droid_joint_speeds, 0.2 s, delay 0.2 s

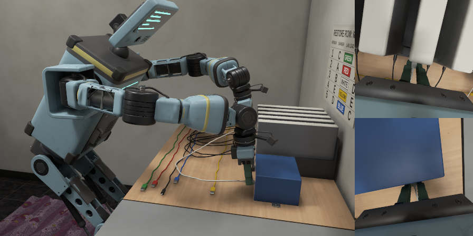R joints 124 33 -101 65 -89 74 -149, 683 -275 43, 17 1 -99, 2 -100 -1, 17. L joints 132 7 -101 62 -93 75 -123, 677 29 125, 32 0 -95, 1 -100 0, 14. Torso joints 333. Base. Camera 684 -1249 509, -23 94 -27, 97 24 1

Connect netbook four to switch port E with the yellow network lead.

[0.00, 0.00, 0.00, 0.01, 0.00, 0.00, 0.00, 0.75, 0.00, 0.00, 0.00, 0.00, 0.00, 0.00, 0.00, 0.75, 0.000, 0.000, 0.000, 0.00]
